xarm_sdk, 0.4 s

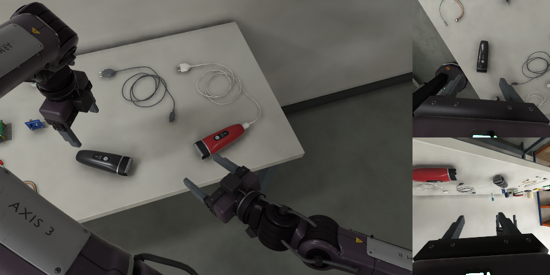R 362 345 178, 30 90 -32, -95 32 2, 78. L 321 627 223, -1 -5 -100, 97 24 -2, 85. Camera 105 215 834, 45 22 -87, 46 -89 1
right.set_servo_cartesian([361.8, 344.9, 177.7, 177.2, 71.1, -111.3])
right.set_gripper_position(603)
left.set_servo_cartesian([320.7, 626.6, 223.1, -178.7, 2.6, 104.0])
left.set_gripper_position(657)

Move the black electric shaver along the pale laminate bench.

right.set_servo_cartesian([361.8, 345.6, 140.2, 177.2, 71.1, -111.3])
left.set_servo_cartesian([320.6, 626.7, 185.6, -178.7, 2.6, 104.0])
